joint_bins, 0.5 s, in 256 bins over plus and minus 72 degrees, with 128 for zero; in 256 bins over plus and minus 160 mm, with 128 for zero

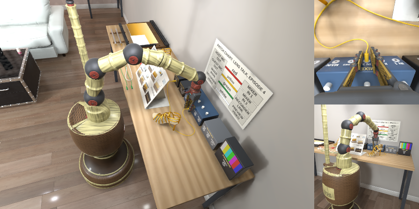R joints 1 12 42 63 0 64 -15, 672 -13 911, -1 -1 -100, -24 97 0, 26. Torso joints 91. Base. Camera 300 -793 1854, 12 65 -75, 99 -9 8

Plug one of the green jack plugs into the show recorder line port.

129 103 136 146 129 109 129 51 128 128 128 128
